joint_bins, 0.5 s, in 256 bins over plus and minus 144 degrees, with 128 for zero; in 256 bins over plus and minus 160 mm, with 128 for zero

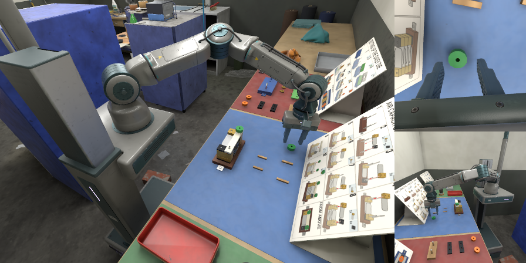R joints 39 75 -65 74 67 71 63, 266 -595 51, -1 0 -100, -19 98 0, 45. Torso joints 562. Base. Camera -371 -514 588, 67 35 -66, 42 -90 -5

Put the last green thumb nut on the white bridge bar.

128 128 128 127 128 128 128 104 128 128 128 128
